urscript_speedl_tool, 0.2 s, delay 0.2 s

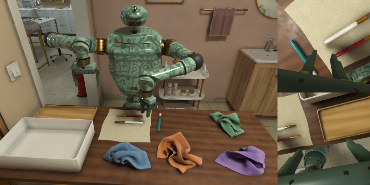R -280 466 870, 1 100 1, -100 1 6, 110. L 36 613 805, 0 100 1, -65 -1 76, 35. Base. Camera 686, 0 51 86, 100 0 0

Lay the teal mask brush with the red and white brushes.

speedl(in_tool([0.000, 0.000, 0.000, 0.00, 0.00, 0.00]), a=5) # right
rq_move(0) # right
speedl(in_tool([-0.047, -0.046, 0.017, 0.01, -0.03, -0.56]), a=5) # left
rq_move(174) # left
set_base([0.000, 0.000, 0.00])
